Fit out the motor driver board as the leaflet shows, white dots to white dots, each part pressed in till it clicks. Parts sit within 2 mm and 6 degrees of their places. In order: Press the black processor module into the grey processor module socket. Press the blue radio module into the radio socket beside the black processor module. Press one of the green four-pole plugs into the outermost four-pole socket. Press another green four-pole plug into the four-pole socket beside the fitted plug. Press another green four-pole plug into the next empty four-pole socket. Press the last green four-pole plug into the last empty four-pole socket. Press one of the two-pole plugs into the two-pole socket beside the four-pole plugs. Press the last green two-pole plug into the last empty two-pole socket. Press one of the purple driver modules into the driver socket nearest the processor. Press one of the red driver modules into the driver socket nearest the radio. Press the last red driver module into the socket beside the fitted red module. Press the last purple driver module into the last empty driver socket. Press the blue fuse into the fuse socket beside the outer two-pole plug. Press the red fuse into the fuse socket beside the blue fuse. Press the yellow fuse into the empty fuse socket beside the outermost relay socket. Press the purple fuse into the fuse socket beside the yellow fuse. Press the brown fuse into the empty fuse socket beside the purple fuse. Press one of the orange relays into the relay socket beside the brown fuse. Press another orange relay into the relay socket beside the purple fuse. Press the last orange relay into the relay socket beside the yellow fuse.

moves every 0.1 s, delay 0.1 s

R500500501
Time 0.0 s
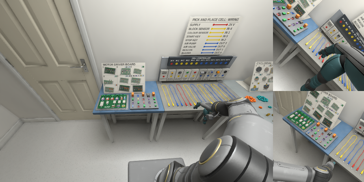C542 R590620332500600500495500600081t513490603i518589604m503590605e539550256

B502503500
B506509500
B512518500
B518528500
B523537500
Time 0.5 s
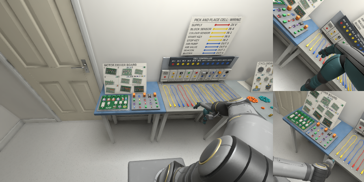C542 R583621337500600500495500600081t513490603i518589604m503590605e533550261

B528544500
B532550501
B535556501
B537559500
B538560500
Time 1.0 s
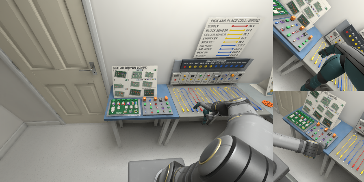C541 R585620337500600500495500600081t513490603i518589604m503590605e537549259

B538560500
B537558500
B534555500
B531550501
B527543501
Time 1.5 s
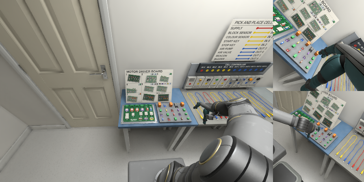C542 R587619337500600500493500600081t513490603i518589604m503590605e541548259

B523536500
B518527500
B512518500
hold
hold
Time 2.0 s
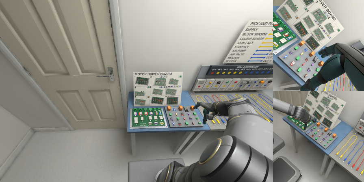C542 R589620335500600500494500600081t513490603i518589604m503590605e540549258

hold
hold
hold
R500501501
R501505501e500505500
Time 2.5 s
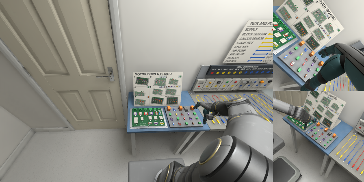C542 R588621333500600500495500600081t513490603i518589604m503590605e538550256

R500511501e500512500
R500519501e500520500
R500526500e500525500
R500532500e501527501
R500533500e501527501
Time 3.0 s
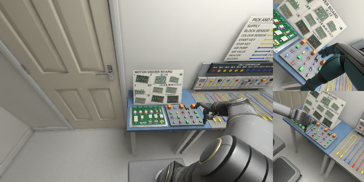C542 R589622333500600500494500600081t513490603i518589604m503590605e539550257

R500530501e501527501
R500527501e500527501
R500527501e500527500
R500527501e500527500
R500527501e500527500
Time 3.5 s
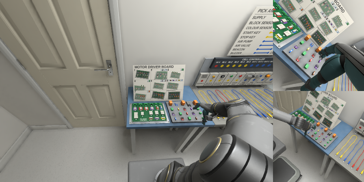C542 R586626333500600500494500600081t513490603i518589604m503590605e536553256

R501527501e500527500
R501526500e500527500
R500526500e500527500
R500526500e500527499
R500526501e500527500
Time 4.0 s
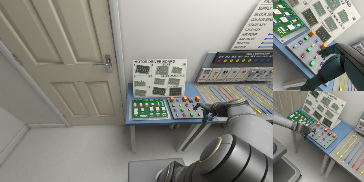C542 R587622332500600500495500600081t513490603i518589604m503590605e537550257

R500527501e500527500
R500525501e500527500
R500522501e499527499
R500515501e499522498
hold
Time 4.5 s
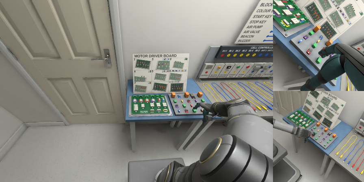C541 R584622339500600500492500600081t513490603i518589604m503590605e536550262

hold
R501501500
hold
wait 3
Ri499500500m500493500
Ri497500500m500474495
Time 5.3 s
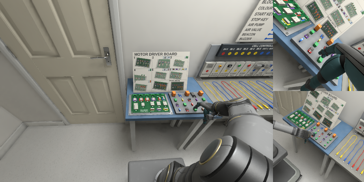C542 R586621331500600500494500600081t513490603i518589604m503590605e537550255

Ri496500500m501455478
Ri496500500m502456461
Rm501473463
Rm500491478
Rm501498494
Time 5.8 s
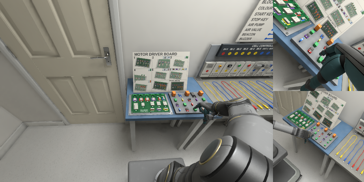C542 R586621331500600500494500600061t513490603i513588604m505538571e537550255

Rm500499497
R500499502t500503501i500497501
R501497504t500508501i500492498m500500498
R502494509t500511497i500488493
R506492520t500512493i500488489
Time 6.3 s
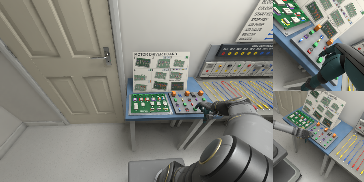C542 R587620332500600500494500600048t513497604i513578604m505536562e537550255

R510491533t500511488i500490488
R514492546501501500500t500510489i500490493
R517494555t500510492i500497496
R518497560502501500500t500504496i500498499
R519500562t500502499i500498500
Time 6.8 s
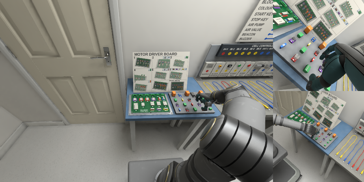C542 R591617348500600500494500600027t513512591i513566592m505536562e542550265

R519503562502501500500t500501500i500499500
R519506562t501506499i501495499m500500499
R519509562502501500500t500502500i500498500m500500501
R518513559502501500500t500503499i500495499m500500499
R516518550t500507498i501491497m500500498
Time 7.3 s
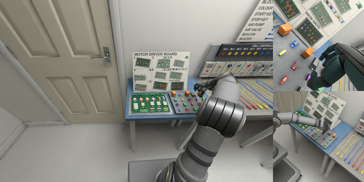C542 R601617378499600501495499600021t513516590i514563591m505536562e554557290

R512522538502501499500t500499500i500501500m500500501
R507521523m500500501
R504517511
R502510503
hold
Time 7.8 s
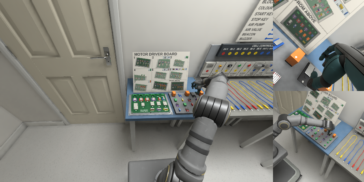C542 R604625390500600503496497600022t513515590i514563591m505536562e560567302

R500501500
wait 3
R500501500
R500505500
R500510500
R500513500500501501500
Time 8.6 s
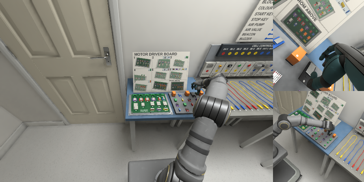C542 R604626390500600503496497600023t513515590i514563591m505536562e560567302

R500514500
R500512500
R500509500
hold
hold
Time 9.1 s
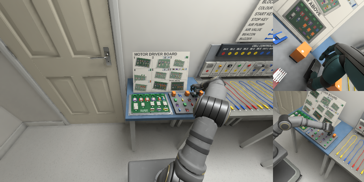C542 R604632390499600503497497600023t513515590i514563591m505536562e561568303

hold
Rt500502500i500497500
Rt501504500i501495500
hold
Rt501504500i501495500
Ri500495500
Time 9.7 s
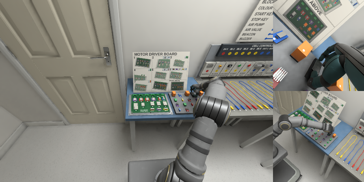C542 R604632390499600503497497600018t514518590i514559591m505536562e561568303

Rt500501500i499500500
Rt500500499i500499499m500500499
Ri500499499m500500498
Rt500502499i501497499m500500497
Rt500502500
Rm500500497
hold
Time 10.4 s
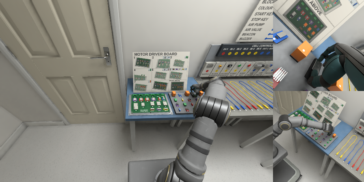C542 R604632390499600503497497600015t514519590i515558591m505537559e561568303

hold
R500499501
R500497501
R500495501
R500492500
R500489500
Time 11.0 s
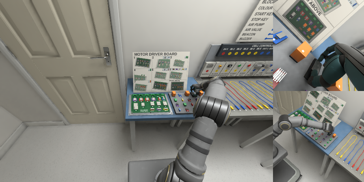C542 R604631390499600503497497600015t514519591i515558591m505537558e561568303

R500484500
R499474500
R494465499
R478462495
R460465490500500501500
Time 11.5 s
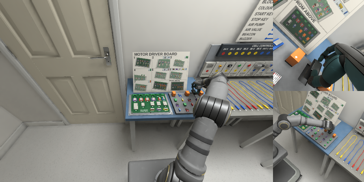C542 R603622390500600503497497600015t514519591i515558591m505537558e558565301

R445473485
R438481483499500502500
R434488482
R433492483499499502500
R433495483499499502500
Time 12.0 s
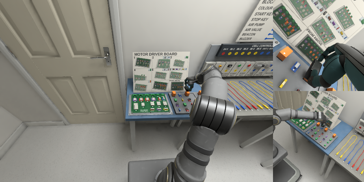C542 R583612384498600503497496600015t514519591i515558591m505537558e548556290

R433497483
R433500482499500502500
R432501482
R433503483500500502500
R433504483500500502500
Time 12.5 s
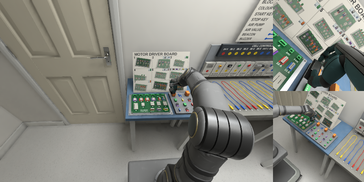C542 R552612376496600503497497600015t514519591i515558591m505537558e540549273

R434505483499500502500
R433507483499499502500
R434509483499499502500
R434511483
R435514483500500502500
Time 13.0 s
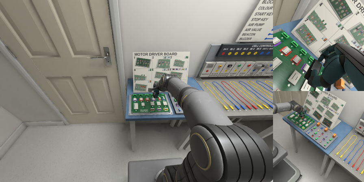C542 R522615365494600503496497600015t514519591i515558591m505537558e536550262

R437518484500500502500
R446523486500500503500
R457525489
R474524493499500502500
R487519497
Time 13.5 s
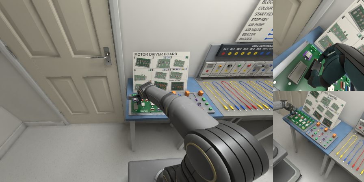C542 R500623359491600503496497600015t514519591i515558591m505537558e534550263

R496512499
hold
hold
hold
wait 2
R502500501
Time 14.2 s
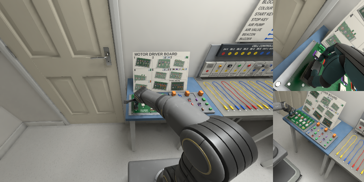C542 R497628358490600502496498600015t514519591i515558591m505537558e533550265

R502500502
hold
hold
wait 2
R500501500501500505500t500502499i500496499m500500499
R501502499501500509500
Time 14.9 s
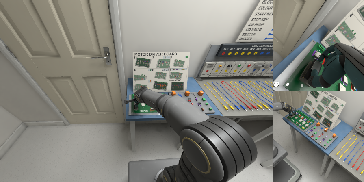C542 R497628359490600502496498600015t514519591i515558591m505537558e533550266

R501503500501500509500
R501504500m500500499
R501505501
R501506500
R501507499
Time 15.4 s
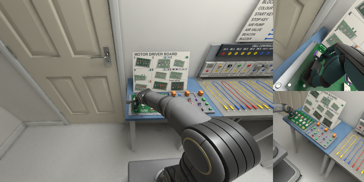C542 R497629358482598503497496600015t514520591i514558592m505537556e533550265

R501507498
R500508500
R500509502
R500511502
R501512501
